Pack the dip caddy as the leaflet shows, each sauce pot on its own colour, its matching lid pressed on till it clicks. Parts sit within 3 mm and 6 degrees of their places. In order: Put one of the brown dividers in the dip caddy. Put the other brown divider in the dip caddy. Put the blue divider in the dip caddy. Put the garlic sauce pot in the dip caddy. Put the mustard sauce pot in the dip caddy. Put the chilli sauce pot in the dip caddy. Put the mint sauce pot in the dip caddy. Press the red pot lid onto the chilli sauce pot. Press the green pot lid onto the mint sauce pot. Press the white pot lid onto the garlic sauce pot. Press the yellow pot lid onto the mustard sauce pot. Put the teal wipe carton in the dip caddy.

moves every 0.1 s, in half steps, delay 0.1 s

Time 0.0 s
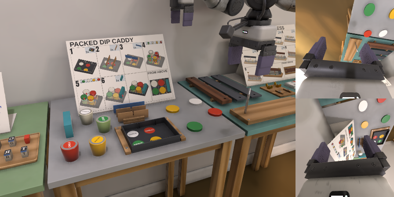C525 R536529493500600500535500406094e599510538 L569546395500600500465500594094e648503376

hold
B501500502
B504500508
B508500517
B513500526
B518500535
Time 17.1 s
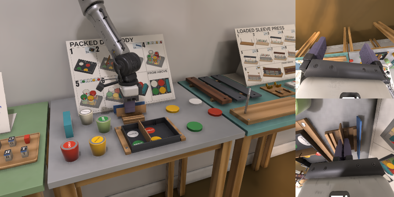C525 R484600437500600500471500596003e447486463 L612546331500600500400500498094e656504400

R512454488500520500500
R528470475500540500500
R540488461498558501500
R551500452498574501500
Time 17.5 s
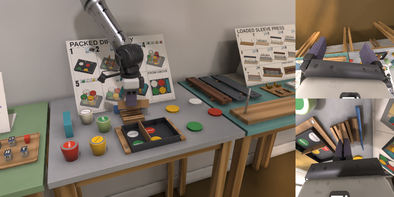C525 R487592433500600500491500600003e446483466 L612546331500600500400500498094e656503400

R554502448500582500500
R557500445500586500500
R559500444500586500500
R557500445498586501500
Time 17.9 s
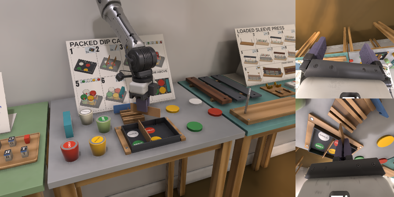C525 R499592423500600500548500588003e461491472 L612546331500600500400500498094e656503400

R553500446498584501500
R546500456500572500500
R537502464500556500500
R525504476500538500500
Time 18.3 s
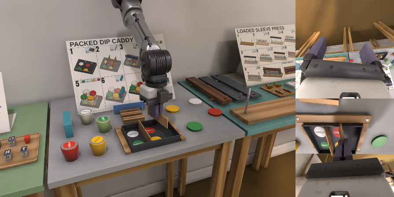C525 R509593413500600500587500549003e482499475 L612546331500600500400500498094e656503400

R515506485500522500500
R507508495
R502508499498502501500
R500508500
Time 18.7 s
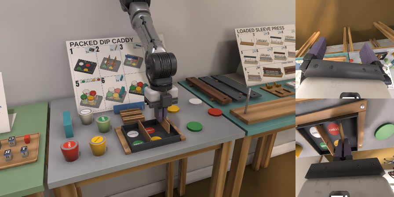C525 R512594410500600500593500536003e490502474 L612546331500600500400500498094e656503400

R500508500500500500500
hold
hold
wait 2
R498502501
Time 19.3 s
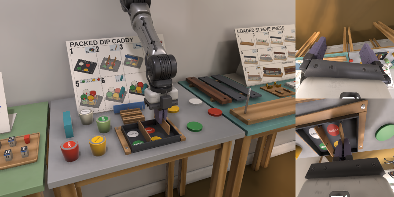C525 R512595410500600500593501536003e491502474 L612546331500600500400500498094e656503400

R498504501502502499500
R498506501
R500508500500500500500
R500512500
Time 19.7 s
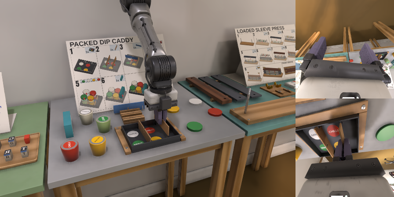C525 R512596410500600500594500535003e491502473 L612546331500600500400500498094e656503400

R500512500
R500512500
R501512502
R501512502
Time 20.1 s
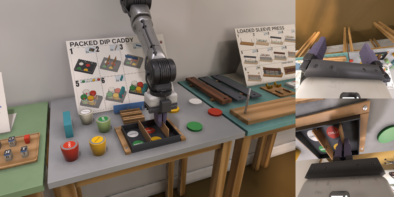C525 R511599410500600500593500536003e491503472 L612546331500600500400500498094e656503400

R500510500
R500512500
R500512500
R499512498
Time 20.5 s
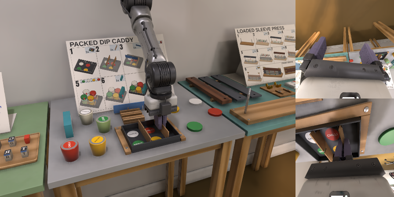C525 R512601410500600500593500536003e491504471 L612546331500600500400500498094e656503400

R499510498
R500508500
hold
R501506502
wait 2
R500500500
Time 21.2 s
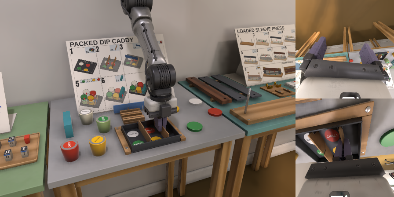C525 R512602410500600500593500536003e492504470 L612546331500600500400500498094e656503400

hold
hold
R500500500
R500500500500500500521
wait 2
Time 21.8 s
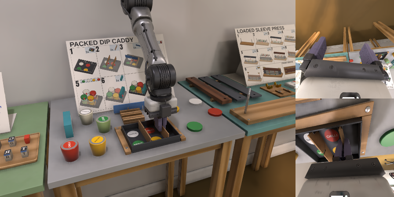C525 R512602410500600500593500536003e492504470 L612546331500600500400500498094e656503400

hold
hold
hold
R500496500
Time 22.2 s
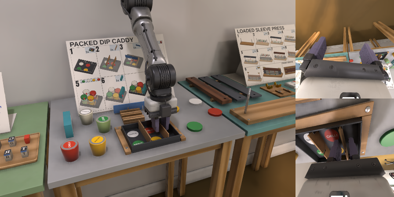C525 R512602410500600500593500536024e492504470 L612546331500600500400500498094e656503400

R500482500
R497462503500498500500
R494438507501494502500
R488432518500480500500
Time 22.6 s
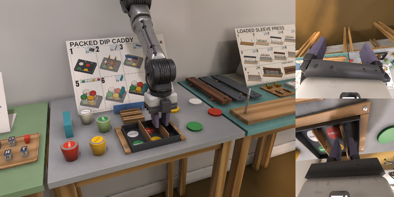C525 R511597410500600500593500537024e491503472 L612546331500600500400500498094e656503400

R479448537500458500500
R464470557500436500500
R457488571502420499500
R453498577502414499500
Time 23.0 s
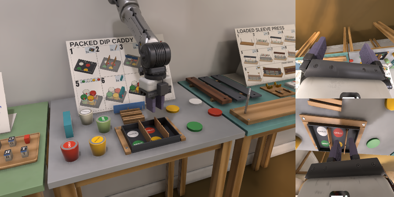C525 R506587419499600500575501566024e478496478 L612546331500600500400500498094e656503400

R451500578500412500500
R452500580500410500500
R451500578502412499500
R456500574502418499500
